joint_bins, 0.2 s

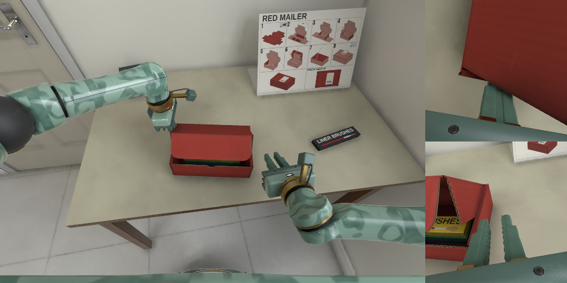R joints 41 51 -91 127 -7 -84 114, 421 -165 123, 89 13 -43, 18 -98 7, 16. L joints 75 23 -90 70 105 -85 -20, 540 124 87, -1 -12 -99, -100 3 0, 0. Torso joints 363. Base. Head 0 55. Camera 128 0 619, 57 0 -82, 0 -100 0

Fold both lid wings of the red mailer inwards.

181 149 114 132 198 180 50 38 127 127 128 127 128 129 127 7 129 128 128 128 128 128
